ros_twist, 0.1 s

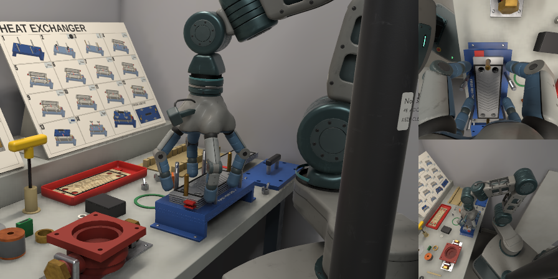R 369 116 73, 0 0 -100, 98 -20 0, 99, tips 0 -59 158, 59 0 157, 0 60 157, -60 0 157. Base. Camera -356 491 369, 85 -45 -26, -46 -89 5

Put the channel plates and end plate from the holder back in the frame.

twist: {linear: {x: 0.002, y: 0.001, z: 0.162}, angular: {x: 0.00, y: 0.00, z: 0.00}}
gripper: {position: 0.099}
thumb: {thumb_x: 0.000, thumb_y: 0.000, thumb_z: 0.000}
index: {index_x: 0.000, index_y: 0.000, index_z: 0.000}
middle: {middle_x: 0.000, middle_y: 0.000, middle_z: 0.000}
ring: {ring_x: 0.000, ring_y: 0.000, ring_z: 0.000}
cmd_vel: {linear: {x: 0.000, y: 0.000}, angular: {z: 0.00}}
